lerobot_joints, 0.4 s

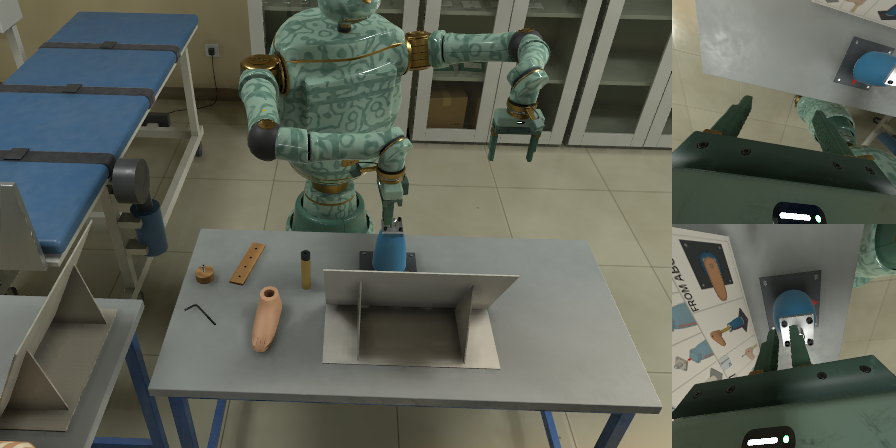R joints 98 20 -91 93 121 -106 34, 500 -57 932, 1 1 -100, -95 32 0, 17. L joints 117 44 -97 88 142 -118 58, 541 261 1063, 1 0 -100, -43 -90 0, 85. Torso joints 284. Base. Camera 1544 -666 1868, -71 32 -62, 40 92 1
{"right_j1.pos": 97.6, "right_j2.pos": 20.4, "right_j3.pos": -91.4, "right_j4.pos": 92.6, "right_j5.pos": 121.3, "right_j6.pos": -106.0, "right_j7.pos": 34.3, "right_grip.pos": 15, "left_j1.pos": 117.5, "left_j2.pos": 44.2, "left_j3.pos": -96.9, "left_j4.pos": 88.2, "left_j5.pos": 142.0, "left_j6.pos": -117.9, "left_j7.pos": 58.3, "left_grip.pos": 77, "t1.pos": 284.1, "forward.pos": 0.0, "left.pos": 0.0, "turn_left.pos": 0.0}

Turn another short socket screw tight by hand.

{"right_j1.pos": 90.8, "right_j2.pos": 20.4, "right_j3.pos": -82.7, "right_j4.pos": 92.8, "right_j5.pos": 120.2, "right_j6.pos": -115.4, "right_j7.pos": -16.5, "right_grip.pos": 15, "left_j1.pos": 117.5, "left_j2.pos": 44.1, "left_j3.pos": -96.9, "left_j4.pos": 88.2, "left_j5.pos": 142.0, "left_j6.pos": -117.9, "left_j7.pos": 58.3, "left_grip.pos": 77, "t1.pos": 284.1, "forward.pos": 0.1, "left.pos": 0.1, "turn_left.pos": 0.0}
